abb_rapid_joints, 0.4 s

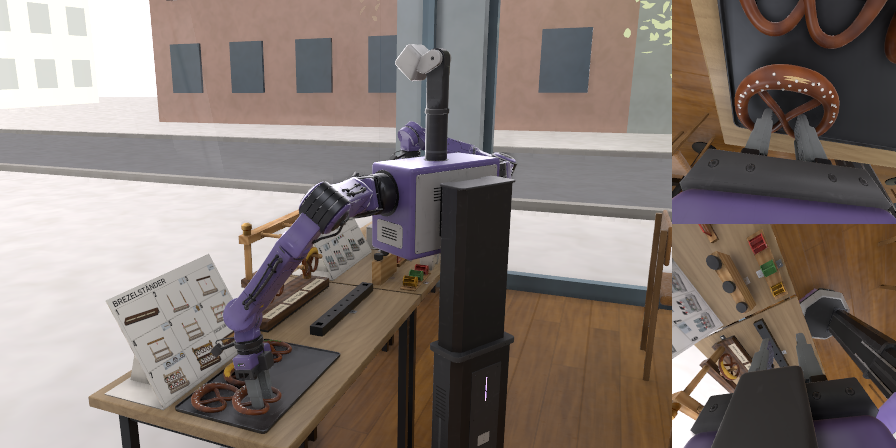R joints 80 61 118 118 40 142 -107, 431 -238 373, 0 0 -100, -95 -32 0, 35. L joints 74 133 50 103 75 57 -17, 3 590 40, -17 -10 -98, 52 -85 0, 33. Torso joints 824. Base. Camera -1174 1157 792, 81 -54 -24, -56 -83 -1
T_ROB_R: MoveAbsJ [80.4,60.6,118.2,117.6,40.2,141.6,-106.7], vmax, fine, tool0;
T_ROB_R: g_MoveTo 34.5;
T_ROB_L: MoveAbsJ [73.6,133.1,49.8,103.3,74.8,56.7,-17.3], vmax, fine, tool0;
T_ROB_L: g_MoveTo 32.8;
Set_torso [824.1];
Set_base [0.0,0.0,0.0];

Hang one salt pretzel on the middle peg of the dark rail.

T_ROB_R: MoveAbsJ [80.4,60.5,118.2,117.6,40.1,141.6,-106.7], vmax, fine, tool0;
T_ROB_L: MoveAbsJ [69.9,133.2,56.8,120.9,61.2,59.0,4.8], vmax, fine, tool0;
T_ROB_L: g_MoveTo 30.1;
